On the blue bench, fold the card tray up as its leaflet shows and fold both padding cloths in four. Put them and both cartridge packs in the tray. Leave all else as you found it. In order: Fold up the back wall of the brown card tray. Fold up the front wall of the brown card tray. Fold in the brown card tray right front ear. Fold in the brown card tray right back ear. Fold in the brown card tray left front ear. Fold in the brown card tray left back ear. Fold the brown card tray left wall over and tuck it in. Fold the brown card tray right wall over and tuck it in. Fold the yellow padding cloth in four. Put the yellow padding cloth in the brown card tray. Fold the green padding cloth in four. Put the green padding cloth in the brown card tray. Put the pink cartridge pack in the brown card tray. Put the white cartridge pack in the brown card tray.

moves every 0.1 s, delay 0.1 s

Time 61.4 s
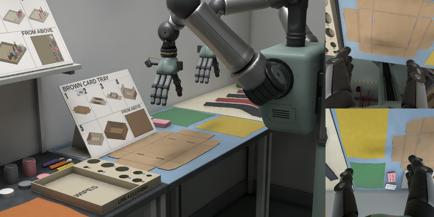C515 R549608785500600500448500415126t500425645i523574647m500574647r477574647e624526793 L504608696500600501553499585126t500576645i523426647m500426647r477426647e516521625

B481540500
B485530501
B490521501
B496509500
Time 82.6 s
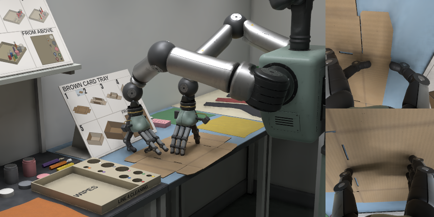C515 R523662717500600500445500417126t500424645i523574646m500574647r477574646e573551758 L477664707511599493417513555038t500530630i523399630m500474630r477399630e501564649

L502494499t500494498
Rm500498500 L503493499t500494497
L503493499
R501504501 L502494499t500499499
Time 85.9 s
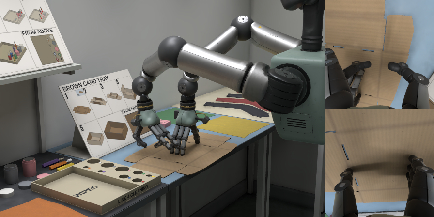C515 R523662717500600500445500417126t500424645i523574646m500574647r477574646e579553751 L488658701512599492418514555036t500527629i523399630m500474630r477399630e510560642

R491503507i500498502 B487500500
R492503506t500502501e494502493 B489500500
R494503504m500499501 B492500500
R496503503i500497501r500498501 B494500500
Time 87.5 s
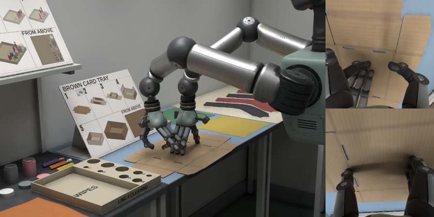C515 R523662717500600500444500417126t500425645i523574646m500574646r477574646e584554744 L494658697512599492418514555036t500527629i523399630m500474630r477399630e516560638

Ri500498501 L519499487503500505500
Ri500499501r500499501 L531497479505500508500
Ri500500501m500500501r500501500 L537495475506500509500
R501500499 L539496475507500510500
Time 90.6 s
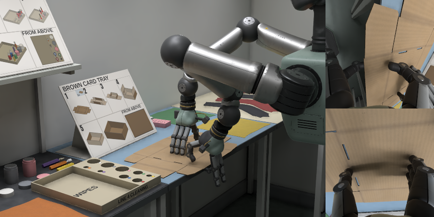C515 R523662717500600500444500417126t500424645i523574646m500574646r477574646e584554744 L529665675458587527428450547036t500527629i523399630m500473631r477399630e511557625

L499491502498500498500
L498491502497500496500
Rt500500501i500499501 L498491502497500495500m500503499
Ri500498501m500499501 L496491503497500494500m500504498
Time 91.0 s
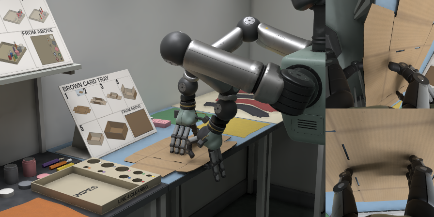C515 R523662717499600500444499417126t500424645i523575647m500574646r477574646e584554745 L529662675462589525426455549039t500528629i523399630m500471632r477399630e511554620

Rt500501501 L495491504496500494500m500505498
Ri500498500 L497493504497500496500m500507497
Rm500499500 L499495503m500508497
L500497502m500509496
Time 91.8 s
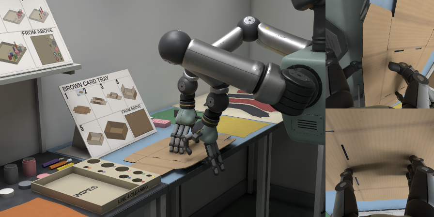C515 R522661717499600499444499417126t500424645i523575646m500574647r477574646e584553745 L527659676469593520423463552040t500528629i523399630m500470632r477399630e510553614

R503505499 L496493504497499496500m500511495
R503506499 L494491506496500494500m500511495
R503506499 L494491506496500493500m500512495
R503506499i500496502 L493492507496499494500e501496497
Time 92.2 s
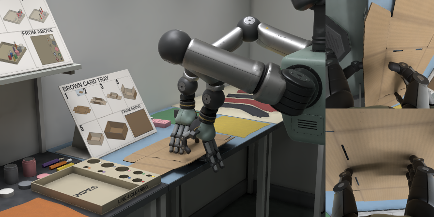C515 R522661717499600499444499417126t500424644i523575646m500574647r477574646e584554745 L526658677475595517421470553038t500528629i523399630m500472630r477399630e510552612

L492493507496499494500e501496499
L492494507496500494500m500509497
Ri500496502 L492495507496500494500
L495497506497500495500m500507498
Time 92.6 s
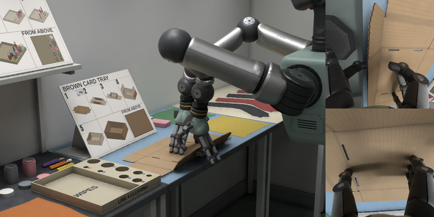C515 R522662717499600500444499417126t500424644i523575646m500574646r477574646e584554745 L523655679484598511418480554034t500528629i523399630m500476629r477399630e510551611

Rt500503502 Lm500506498
L500498502m500505498
Lm500505498
Ri500496501 Lm500504498
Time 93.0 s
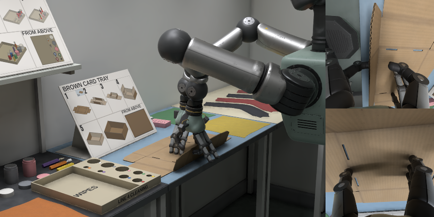C515 R522662717499600500444499417126t500424645i523574647m500574647r477574646e584554745 L521655680488599508418486555033t500528629i523399630m500477630r477399630e510551611

Rr500500501 L498498502499499499500
L495498505498499498500m500504498
L493498506498500497500m500504498
L493498507498500496500
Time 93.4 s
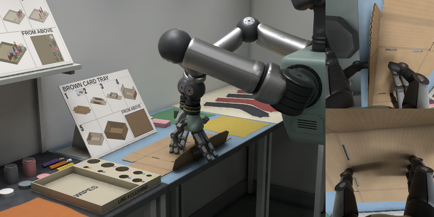C515 R522662717499600500444500417126t500424645i523573647m500574647r477574647e584554744 L520655681490599506417488555035t500528629i523399630m500475631r477399630e510551612

L492498507497500495500
Rt500503501 L492499507497500495500m500505497
Ri500498501 L493500507497499496500
L493500507497499497500m500505497
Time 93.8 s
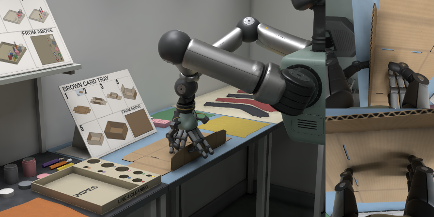C515 R522662717499600500444499417126t500424645i523573647m500574647r477574647e584554745 L516654683497600502417497555036t500528629i523399630m500474631r477399630e510553613

L493501507498500497500
Rr500499500 L493502506498500496500
Ri500498501 L495502504498500497500
hold
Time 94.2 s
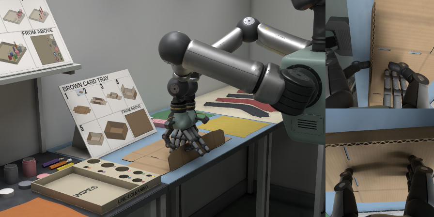C515 R522662717499600500444499417126t500424645i523573647m500574647r477574647e584554745 L513655685503600499417503555036t500528629i523399630m500474630r477399630e510554617

Rr500499500
L500500501m500505499
Ri500499501r500499500
L502499499500499501500
Rr500499500 L507498496501499502500
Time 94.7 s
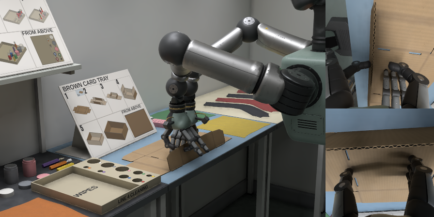C515 R522662717499600500444499417126t500424645i523574647m500574647r477574646e584554745 L513655685503600498417504555036t500528629i523399630m500474630r477399630e510554618

Ri500499500 L510498495501500502500
L510498494501500502500
L510500494m500504500
Rt500502500 L511501494500500501500m500503500
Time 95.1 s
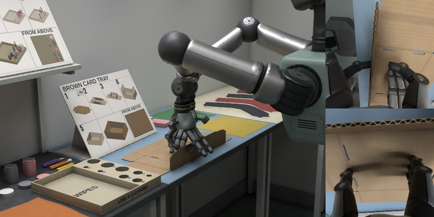C515 R522662717499600500444499417126t500424645i523574647m500574647r477574646e584554745 L517655683501600500416500555034t500528629i523399630m500476630r477399630e510553615

L511502493m500502500
Ri500499500 L510502493
Rt500502501 L508501495m500501500e501498500
L504500498m500500499
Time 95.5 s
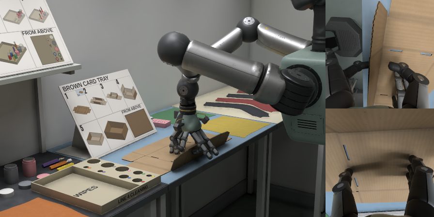C515 R522662717499600500444499417126t500424644i523574647m500574647r477574646e584554745 L521656680500600500416500555033t500528629i523399630m500477630r477399630e509554613

Lm500499500
hold
Lm500499500
hold
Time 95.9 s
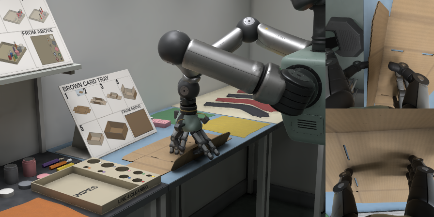C515 R522662717499600500444499417126t500424645i523574646m500574647r477574646e584554745 L521656680500600500416500555034t500528629i523399630m500475631r477399630e510553613

hold
Rt500503502r500500501
R502500499 Lm500500499
R502497499i500500501
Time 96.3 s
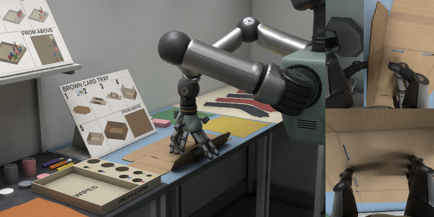C515 R522662717499600500444499417126t500424645i523574646m500574647r477574647e584554745 L521656680500600500416500555035t500528629i523399630m500474631r477399630e510553613

R502494499
R501492500
R498493502500501500500t500499499m500501500
R495496504500502500500t500498499i500500499 Lm500500501
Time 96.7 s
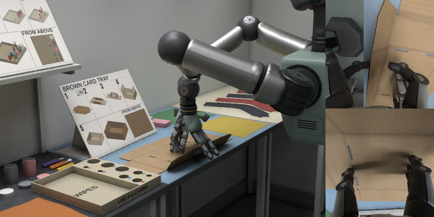C515 R522660717500600500444500417126t500427646i523574647m500573647r477574647e584553744 L521656680500600500416500555035t500528629i523399630m500474630r477399630e510553613

R493499505500502500500
R493501505500502500500t500498499r500500499
R495502504
R499504502500501500500
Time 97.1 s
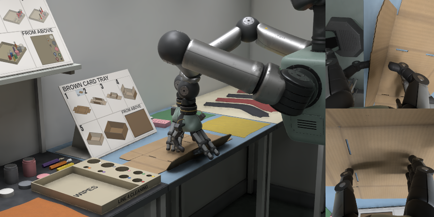C515 R519660719500600500442500419126t500425645i523574646m500575647r477573647e583553743 L521656680500600500416500555036t500528629i523399630m500474631r477399630e510553613

R500505501
R501506500
R501504499
R501502499m500499500
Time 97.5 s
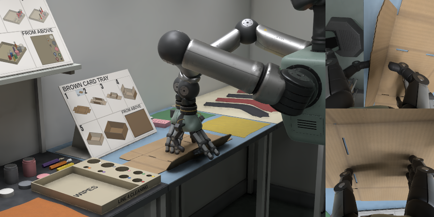C515 R519662719500600500441500419126t500424645i523574646m500575647r477574646e582555743 L521656680500600500416500555036t500528629i523399630m500474631r477399630e510553613

hold
Ri500500501
hold
L499499500500501500500
L496499501500503500500
Rt500501501r500500501 L493499502500504500500
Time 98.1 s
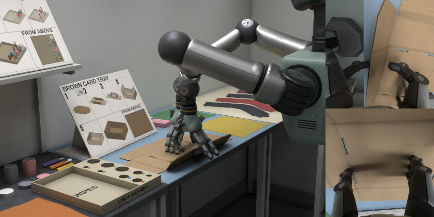C515 R519662719500600500441500419126t500424645i523574647m500574646r477574646e582555743 L521656680500600500417500555036t500528629i523399630m500474631r477399630e510553613

L491498502500504500500
Rr500500501 L491498503500505500500m500501499
L492498503500505500500
Rt500501500i500500499 L492498503500504500500
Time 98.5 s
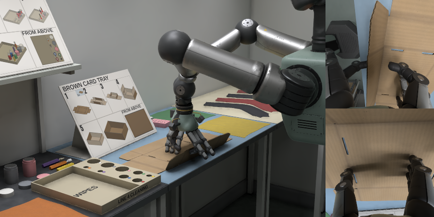C515 R518662719500600500441500419126t500424645i523574647m500574646r477574647e582555743 L518655681500600500421500561037t500528629i523399630m500473631r477399630e510553614

L492498503500503500500
L493498504m500503499
Ri500499500m500499500 L494498505
Rr500499500 L494498506
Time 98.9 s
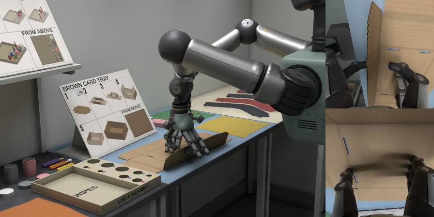C515 R518662719500600500441500419126t500425645i523575646m500574646r477575647e582555743 L514655682501600500424501564038t500528629i523399630m500472631r477399630e510553615

Rm500498501 L493498506m500504499
Rm500499501 L493499506
Ri500499501r500499500 L494500506
L494500506m500505499
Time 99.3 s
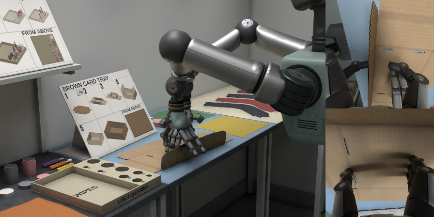C515 R518662719500600500441500419126t500424645i523574646m500574647r477574647e582556743 L511654685500600500424501564038t500528629i523399630m500472631r477399630e510553616

Rr500499499 L494501506
L494502507
Rt500501500m500499500 L494503507m500505499
L494504506m500505499
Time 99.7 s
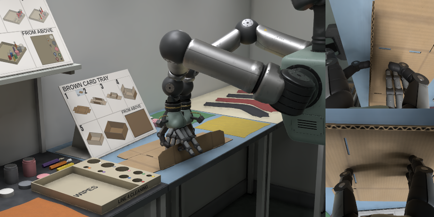C515 R518662719500600500441500419126t500424645i523574647m500574647r477573646e582556743 L508655687500600500424501564037t500528629i523399630m500473630r477399630e511553619

Rr500501501 L494504506
L495504505
hold
hold
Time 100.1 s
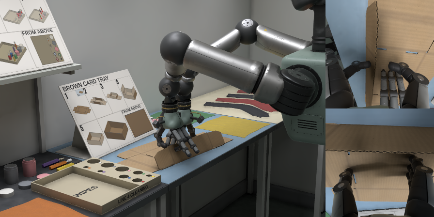C515 R518662719500600500441500419126t500424645i523574647m500574647r477575646e582556743 L505656689501600499424501564036t500528629i523399630m500474630r477399630e511555621

Rr500499500
hold
L503499499501501501500
L507496495501503501500
L510495491500503500500m500504500
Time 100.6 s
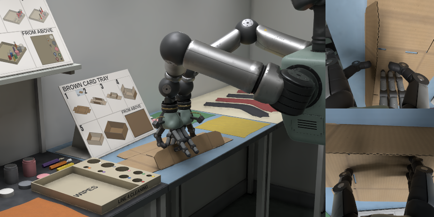C515 R518662719500600500441499419126t500424645i523574647m500574647r477574646e582556743 L505656689500600500424500565035t500528629i523399630m500474630r477399630e511555621

L511497490500502500500
L512499490m500503500
Ri500498501 L512501490m500502500
L512504489e499499495
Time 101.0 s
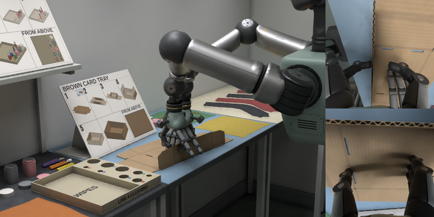C515 R518662719500600500441499419126t500424645i523574647m500574647r477574646e582556743 L510655685500600500426500567033t500528629i523399630m500476630r477399630e510553617

Rt500501501 L512506490m500500501
Rm500500501 L511507490
Rt500501501 L510508491m500498500
L508507493m500498500
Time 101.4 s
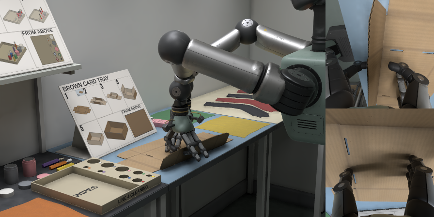C515 R518662719500600500441499419126t500424645i523574647m500574647r477574646e582555743 L514657681500600500426500567033t500528629i523399630m500477631r477399630e509553614

Lm500498500
Ri500499500m500500499
Lm500499500
hold
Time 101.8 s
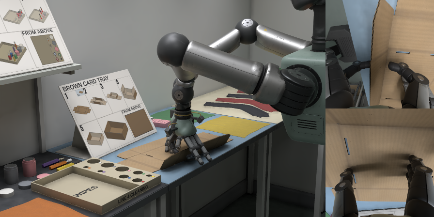C515 R518662719500600500441499419126t500424645i523574647m500574647r477574646e582555743 L516659679500600500426500567035t500528629i523399630m500475631r477399630e509554613

L501500500
hold
R502498500
R502494500
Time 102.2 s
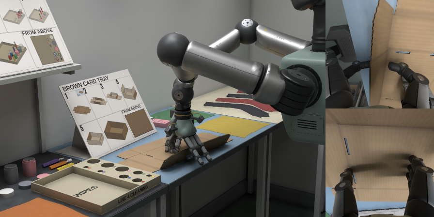C515 R518662719500600500441500419126t500424645i523574646m500574646r477574646e582555743 L516660679500600500426500567035t500528629i523399630m500474631r477399630e509554613

R500493501500501500500
R498493502500502500500i500501500
R494495505500504500500
R489497507500506500500t500500499
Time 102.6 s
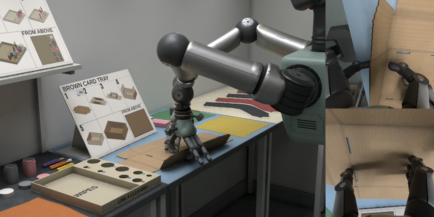C515 R518660720500600500440500420126t500425645i523573647m500574646r477574647e583554743 L516660679500600500426500567035t500528629i523399630m500474631r477399630e509554613

R489500507500506500500
R491501506500505501500
R496503504500503501500t500499500
R500505501
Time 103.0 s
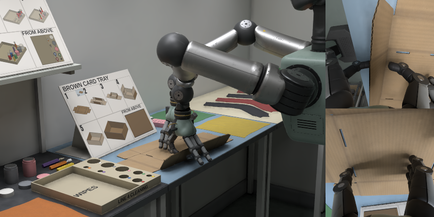C515 R513660723500600500433500425126t500425645i523574647m500574646r477574647e581556741 L516660679500600500426500567035t500528629i523399630m500474631r477399630e509554613

R501506500
R501505500
R501503500
hold
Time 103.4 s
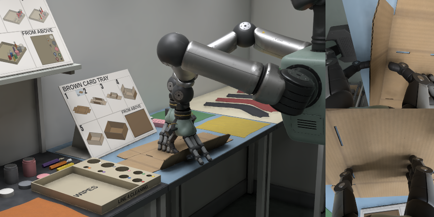C515 R513662723499600500433499426126t500424645i523575647m500574646r477574647e580558741 L516660679500600500426500567035t500528629i523399630m500474631r477399630e509554613

Ri500499500
hold
L500499500
L498496502
Rt500502500 L496492505
L495491506
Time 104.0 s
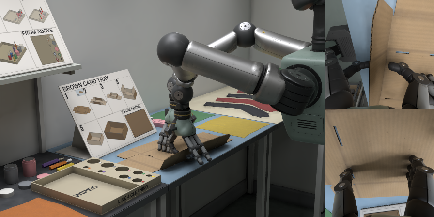C515 R512662723499600500433499426126t500423645i523574646m500574646r477574647e580558741 L516659680500600500426500567035t500528629i523399630m500474631r477399630e509554613

L495492506
Rt500501501 L494494507
L493495507
Ri500499501m500500501r500500501 L492495508m500501499
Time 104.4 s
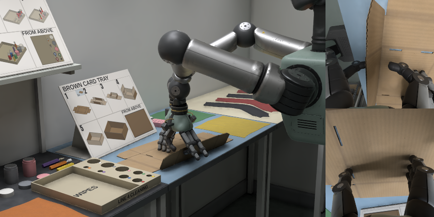C515 R512662723499600500433499426126t500424644i523574646m500574646r477574647e580558742 L513656683500600500426500567037t500528629i523399630m500473631r477399630e510553615

Rt500502501r500501500 L492496508
Rt500502501 L493497508m500502499
Ri500498501 L493498508m500503498
L492499508m500504498
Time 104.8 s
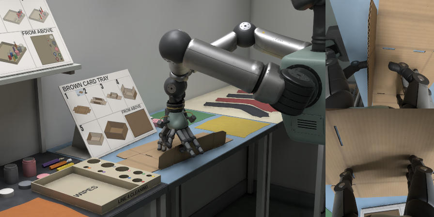C515 R512662723499600500432499426126t500424645i523575647m500574647r477574647e580558742 L509655686500600500426500567038t500528629i523399630m500471631r477399630e510553617

L492500509m500505498
Rr500499500 L492501509m500505498
Rt500502501 L493502509m500506498
Ri500498500m500500499 L493503508
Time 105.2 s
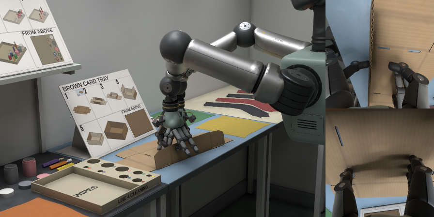C515 R512662723499600500432499426126t500424645i523574647m500574647r477575647e580558742 L505655689500600500426500567038t500528629i523399630m500472631r477399630e511554621

L493504508
R502502499500500499500i500499500m500499499 L493506508500500500500m500506499
L493508507m500506499
Rt500503501 L494509506
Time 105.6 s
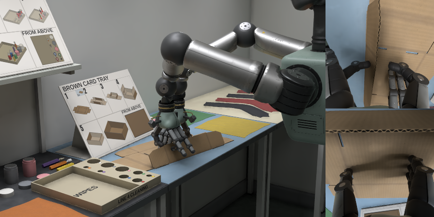C515 R512662724499600500432499426126t500424645i523573647m500574646r477574647e580558741 L502657693500600500426500568037t500528629i523399630m500473630r477399630e511555624

L495509505
Rm500500501 L496506504m500505500
hold
Lm500504503
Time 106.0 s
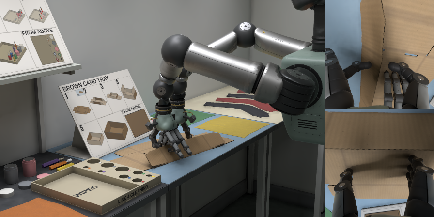C515 R513662724500600500432500427126t500424645i523574647m500574646r477574646e580558741 L500659695501600500426501568035t500528629i523399630m500475628r477399630e512557627

hold
Lm500504503
R501502498 Lm500503503
R501503498e498500496
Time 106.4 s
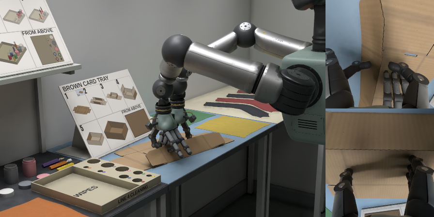C515 R513662724500600500432500427126t500424645i523574647m500574647r477574646e580559741 L500659695501600500426501568035t500528629i523399630m500475629r477399630e512557627

R501504498i500500501 Lm500503504
R501505498
hold
Lm500502504
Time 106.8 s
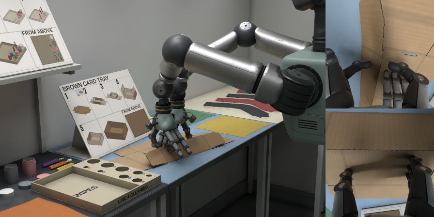C515 R513662724499600500432499427126t500424645i523574647m500574647r477574647e580558741 L500659695501600500426501568035t500528629i523399630m500475630r477399630e512558627

Ri500500499
hold
Rt500504501 Lm500501504
L499505502501503501500
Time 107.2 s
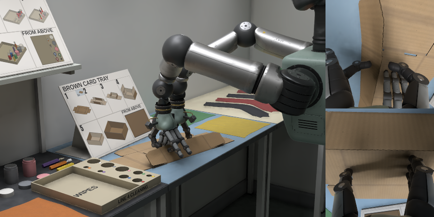C515 R512662724499600500432499427126t500424645i523574646m500574647r477574647e580558741 L500658695501600500426501568035t500528629i523399630m500475630r477399630e512557627

Rt500504502 L498505505502506502500
L498505506502506503500m500501503
L498506506502506503500
L497508506
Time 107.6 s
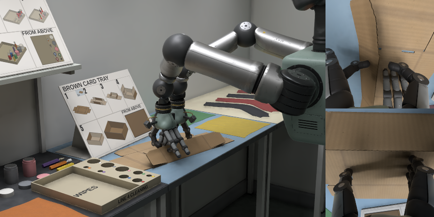C515 R513662724499600500432499427126t500424645i523574646m500574647r477574647e580558741 L499658696499600502432498573039t500528629i523399630m500471631r477399630e512557627

L496510507m500506502
L496511506m500509502
Rt500504502 L496513506m500512501
Ri500500501 L496514506m500514501
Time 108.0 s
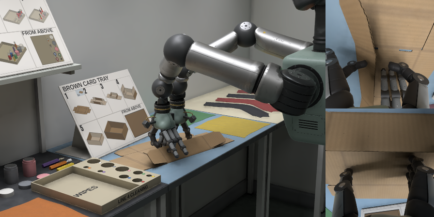C515 R513662724499600500432499427126t500424645i523574646m500574647r477574647e580558741 L498658698499600502433498574045t500528629i523399630m500465631r477399630e513557629

L496515506m500517501
Rt500505502 Lm500518501
Rr500501500 Lm500520502
Rm500500499 L498512504m500520502
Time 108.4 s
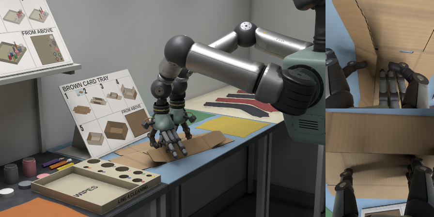C515 R513662724499600500432499427126t500424645i523575647m500574647r477574646e580558741 L497659698499600501433499575044t500528629i523399630m500466629r477399630e513559631

Lm500521502
Ri500499500 Lm500519502
Rr500499501
hold
